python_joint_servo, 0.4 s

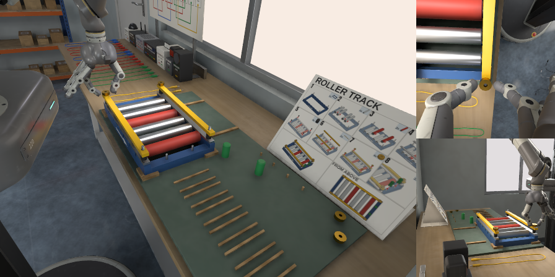R joints -38 55 49 103 -70 58 -100, 203 525 944, 0 0 -100, -95 -32 0, 33, tips 0 -29 176, 30 125 157, 0 27 178, -30 123 159. Torso joints 871. Base. Camera 341 -391 1363, 24 78 -58, 97 -24 8
arm.servo_j([-0.662, 0.953, 0.860, 1.803, -1.217, 1.007, -1.748])
arm.gripper.move(0.033)
arm.move_thumb(0.000, -0.029, 0.176)
arm.move_index(0.030, 0.125, 0.157)
arm.move_middle(0.000, 0.027, 0.178)
arm.move_ring(-0.030, 0.123, 0.159)
torso.move(0.871)
base.move(0.000, 0.000, 0.000)

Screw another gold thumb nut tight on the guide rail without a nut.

arm.servo_j([-0.656, 0.960, 0.870, 1.802, -1.230, 1.017, -1.885])
arm.move_ring(-0.030, 0.126, 0.156)
